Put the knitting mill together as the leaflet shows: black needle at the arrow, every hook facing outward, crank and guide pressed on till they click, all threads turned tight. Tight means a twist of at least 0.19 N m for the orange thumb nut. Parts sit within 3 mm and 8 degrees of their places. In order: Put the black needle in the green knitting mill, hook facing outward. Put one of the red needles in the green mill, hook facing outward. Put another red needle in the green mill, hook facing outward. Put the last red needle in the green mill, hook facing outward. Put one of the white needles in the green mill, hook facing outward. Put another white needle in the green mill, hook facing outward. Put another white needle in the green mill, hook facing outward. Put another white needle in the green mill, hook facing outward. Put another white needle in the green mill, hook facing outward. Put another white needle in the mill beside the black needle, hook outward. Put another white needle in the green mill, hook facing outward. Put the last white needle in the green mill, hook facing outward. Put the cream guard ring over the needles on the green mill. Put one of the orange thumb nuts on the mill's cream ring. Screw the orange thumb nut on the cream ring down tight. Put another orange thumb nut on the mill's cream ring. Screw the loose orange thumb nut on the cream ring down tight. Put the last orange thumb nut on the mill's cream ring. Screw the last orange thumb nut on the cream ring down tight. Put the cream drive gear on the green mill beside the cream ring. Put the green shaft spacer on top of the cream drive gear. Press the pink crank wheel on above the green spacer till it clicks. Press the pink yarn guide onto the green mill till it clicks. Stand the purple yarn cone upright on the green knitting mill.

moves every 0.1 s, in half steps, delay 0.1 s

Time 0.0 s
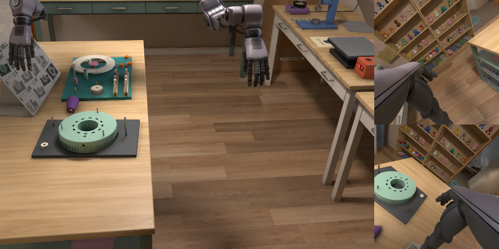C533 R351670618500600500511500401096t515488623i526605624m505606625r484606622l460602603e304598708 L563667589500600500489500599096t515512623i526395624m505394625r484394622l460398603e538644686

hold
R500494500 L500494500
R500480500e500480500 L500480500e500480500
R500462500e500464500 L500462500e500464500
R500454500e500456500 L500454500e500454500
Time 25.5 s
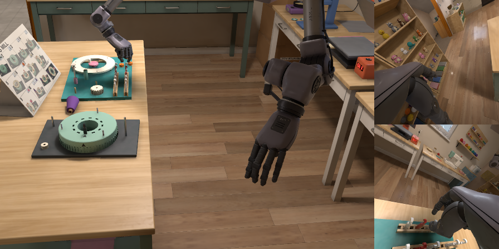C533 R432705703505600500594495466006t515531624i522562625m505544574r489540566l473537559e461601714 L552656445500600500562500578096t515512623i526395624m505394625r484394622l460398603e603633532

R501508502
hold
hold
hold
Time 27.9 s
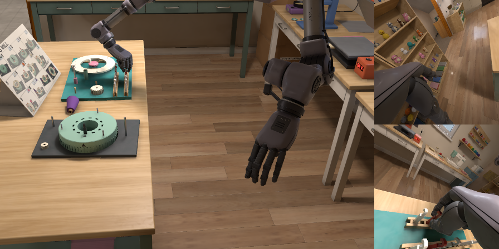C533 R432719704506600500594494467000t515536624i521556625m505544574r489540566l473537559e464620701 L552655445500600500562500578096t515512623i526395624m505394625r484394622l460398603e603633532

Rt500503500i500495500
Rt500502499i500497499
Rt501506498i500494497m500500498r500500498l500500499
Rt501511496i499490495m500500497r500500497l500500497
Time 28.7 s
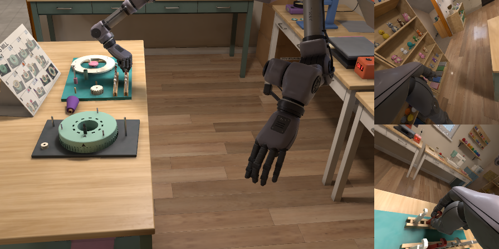C533 R432719704506600500594494467000t514538624i521553625m505544570r489541562l473537556e464620701 L552656445500600500562500578096t515512623i526395624m505394625r484394622l460398603e603633532

Rm500500497r500500497l500500498
hold
R500496500t503509497m500500497r500501497l500501498
R500484500
R498468501
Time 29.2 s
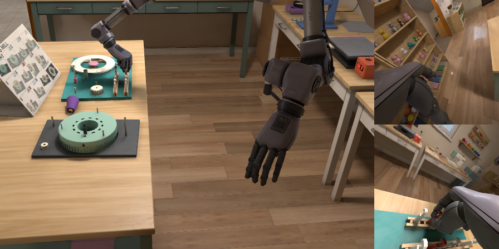C533 R432719704506600500594494467000t514539624i521553625m505544566r488541558l473538553e465620701 L552655445500600500562500578096t515512623i526395624m505394625r484394622l460398603e603633532

R498444501m500501498r500501499l500501499
R498426501
R500416503
R500418500
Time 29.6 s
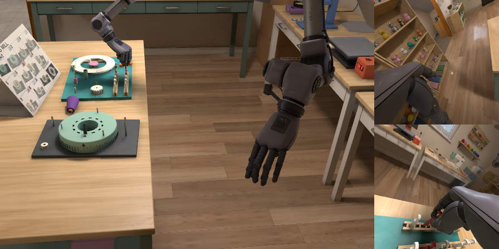C533 R432708704506600501594495467000t515539624i521553625m505545563r488542557l473539552e463607712 L552655445500600500563500578096t515512623i526395624m505394625r484394622l460398603e603633532

R502432499r500501499l500501499
R502448499
R502472499
hold
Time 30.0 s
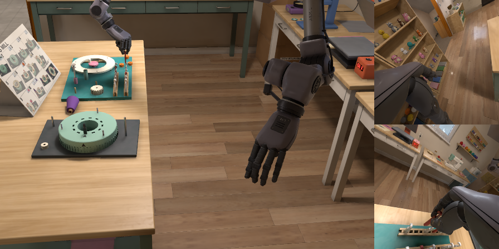C533 R432694704506600500594495467000t515539624i521553625m505545563r488543556l472540551e452583714 L552656445500600500563500578096t515512623i526395624m505394625r484394622l460398603e603633532

hold
hold
B501499500
B507493500
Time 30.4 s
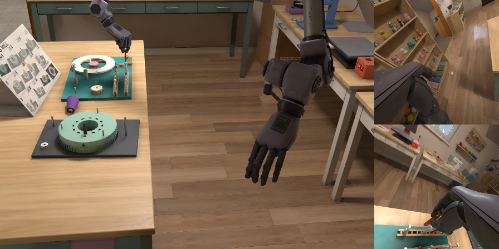C533 R432693704506600500594494467000t515539624i521553625m505545563r488543556l472540551e451581713 L552655445500600500562500578096t515512623i526395624m505394625r484394622l460398603e603633532

B516484499
B522478499
B522478499
R500500500 B513487500
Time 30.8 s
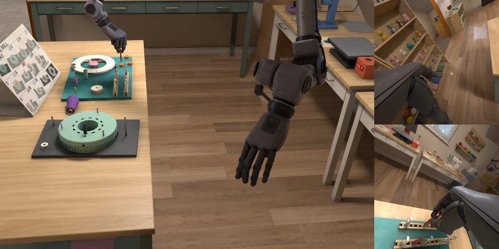C533 R425693703506600500594494467000t515539624i521553625m505545563r488543556l472540551e444581712 L544655444500600500563500578096t515512623i526395624m505394625r484394622l460398603e595633531

hold
hold
hold
hold
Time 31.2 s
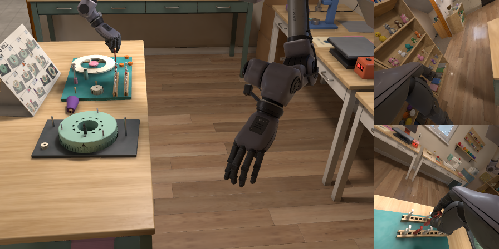C533 R421693703506600500594494467000t515539624i521553625m505545563r488543556l472540551e439582712 L540656444500600500563500578096t515512623i526395624m505394625r484394622l460398603e590633530

hold
R495502469500514500500t504510497i499490496
R487504435500530500500
R479508404500544500500
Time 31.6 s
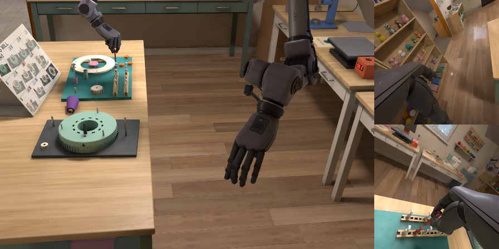C533 R420693701506600500593494464000t515539624i521553625m505545563r488543556l472540551e439582712 L540656444500600500563500578096t515512623i526395624m505394625r484394622l460398603e591633530

R476508386500554500500
R476510376498558501500
R474510370498562501500
R474510373498564501500
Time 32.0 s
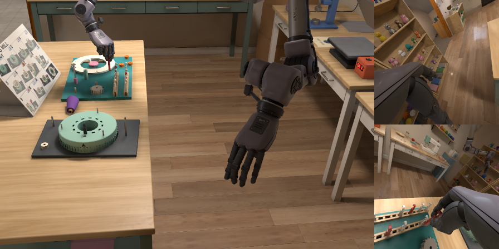C533 R415695679506600498574495433000t516538624i521554625m505545563r488543556l472540551e441588712 L540656444500600500563500578096t515512623i526395624m505394625r484394622l460398603e591633530

R474510377498566501500
R478508389498562501500
R481506407498554501500
R484506420498552501500
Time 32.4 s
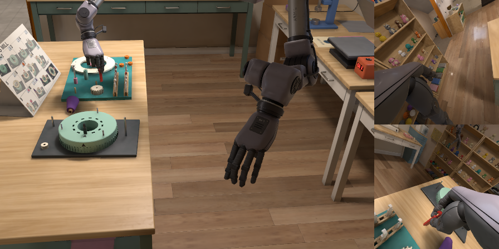C533 R410697653505600496537495407000t516538624i521554625m505545563r488543556l472540551e444596711 L540655444500600500563500578096t515512623i526395624m505394625r484394622l460398603e590633530

R487506432498552501500
R490506443500550503500
R489504448500546503500
R492504452498542504500
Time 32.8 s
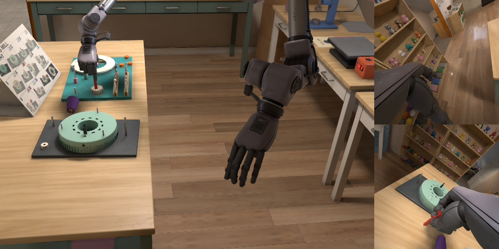C533 R407698639503600495502495400000t516538624i521554625m505545563r488543556l472540551e450604712 L540656444500600500563500578096t515512623i526395624m505394625r484394622l460398603e590633530

R491504454498542504500
R491504454500544503500
R490504450500546503500
R490504450500548503500
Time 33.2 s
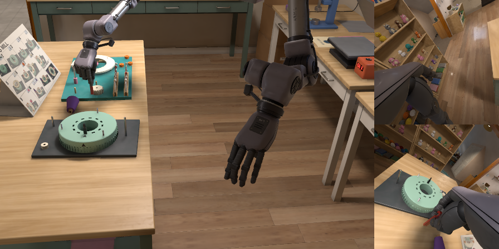C533 R405698629501600494471494404000t516538624i521554625m505545563r488543556l472540551e460617709 L540656444500600500563500578096t515512623i526395624m505394625r484394622l460398603e591633530

R490504446500554503500
R489504441501560502500
R489506438501562502500
R487506435501568502500t501510497
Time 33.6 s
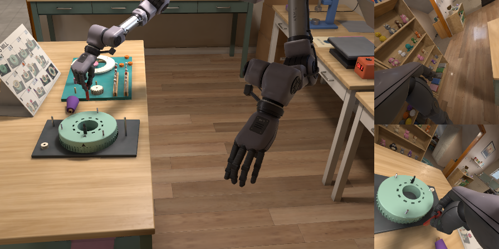C533 R403699618498600494438494422000t516538624i521554625m505545563r488543556l472540551e473634697 L540656444500600500563500578096t515512623i526395624m505394625r484394622l460398603e591633530

R487508435501572502500
R487506428501578502500
R488506427501578502500
R487506425501580502500
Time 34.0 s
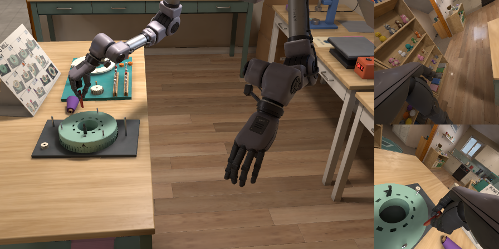C533 R400700604496600495407494463000t515539624i521554625m505545563r488543556l472540551e485648671 L540656444500600500563500578096t515512623i526395624m505394625r484394622l460398603e591633530

R487506425504580502500
R487506428504576502500
R488508437503568500500
R492516459501546502500
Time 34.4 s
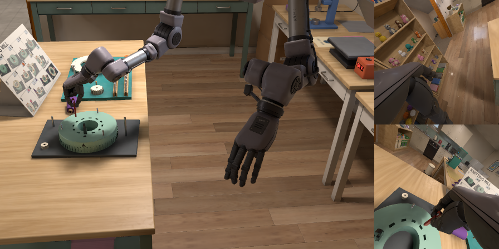C533 R397701588494600498402494518000t515539624i521554625m505545563r488543556l472540551e485649640 L540655444500600500563500578096t515512623i526395624m505394625r484394622l460398603e590633530

R496520478501522502500
R501516494
hold
R500500500t503510497
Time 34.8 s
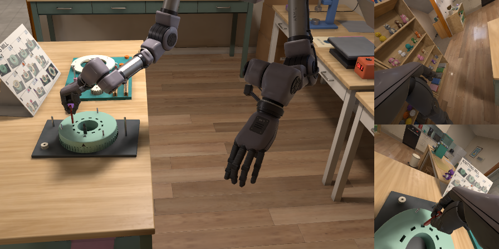C533 R396705583493600500408493538000t515539624i521554625m505545563r488543556l472540551e481646628 L540656444500600500563500578096t515512623i526395624m505394625r484394622l460398603e590633530

hold
hold
hold
hold
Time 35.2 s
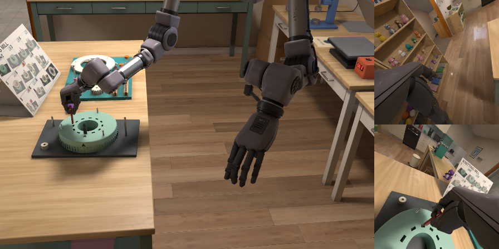C533 R396705583493600500408493538000t515539624i521554625m505545563r488543556l472540551e482646628 L540656444500600500563500578096t515512623i526395624m505394625r484394622l460398603e591633530

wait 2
R500502500499502498500
R497506500497504492500
R496508498497504492500
R496510498
R502512499
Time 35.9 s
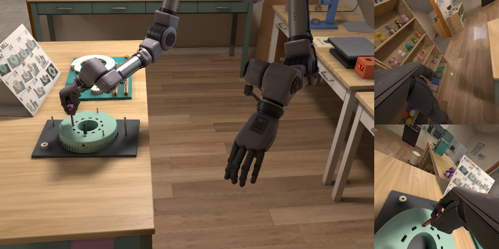C533 R396706583496600499408497540000t515539624i521554625m505545563r488543556l472540551e480645628 L540655444500600500563500578096t515512623i526395624m505394625r484394622l460398603e591633530

R500512500
R500510500
R500510500
R500512500
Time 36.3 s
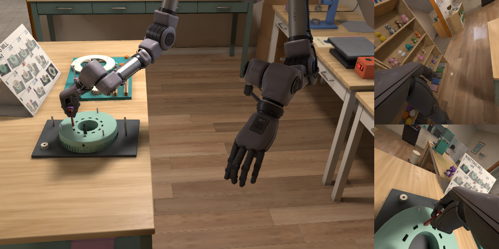C533 R396708582497600499409497540000t515539624i521554625m505545563r488543556l472540551e479645627 L540656444500600500563500578096t515512623i526395624m505394625r484394622l460398603e591633530

R500512500
R500510500
R500510500
R500512500
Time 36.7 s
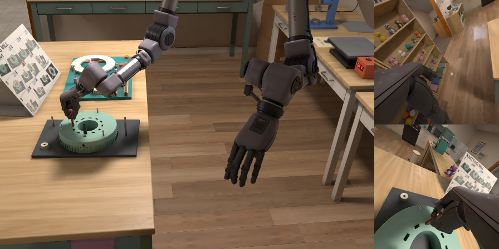C533 R396711582497600499409497540000t515539624i521554625m505545563r488543556l472540551e479645627 L540656444500600500563500578096t515512623i526395624m505394625r484394622l460398603e591633530

R500512500
R500512500
R500512500
R500510500
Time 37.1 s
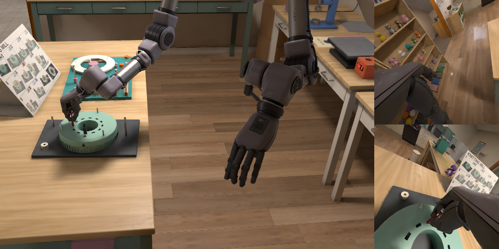C533 R396713582497600499409497540000t515539624i521554625m505545563r488543556l472540551e479644626 L540656444500600500563500578096t515512623i526395624m505394625r484394622l460398603e590633530

R500510500
R500508500
R500506500
hold
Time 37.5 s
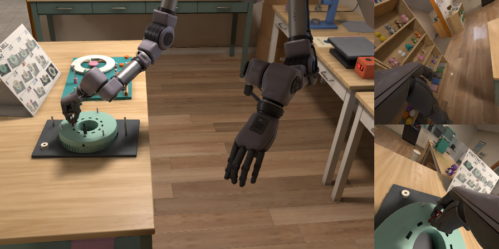C533 R396715582497600499409497540000t515539624i521554625m505545563r488543556l472540551e478644626 L540656444500600500563500578096t515512623i526395624m505394625r484394622l460398603e591633530

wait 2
Rt502505498i500495498
Rt500501500i500499500
Rt500499500i500501500
hold
Rt500499500i500501500
Ri500501500
Rt501495500i501505500m500500501
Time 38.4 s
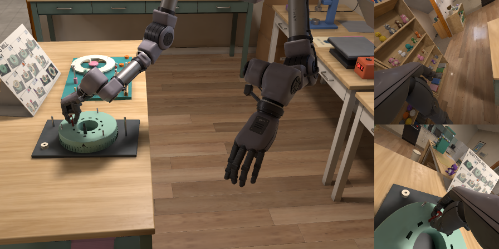C533 R396715582497600499409497540000t514537624i521556625m505545563r488543556l472540551e478644626 L540655444500600500563500578096t515512623i526395624m505394625r484394622l460398603e590633530

Rt501494500i501506500m500499505r500498504l500499504
Rm500500506r500499505
Rt500498500m500500506r500499505l500499505
Rm500500506r500499505l500499504
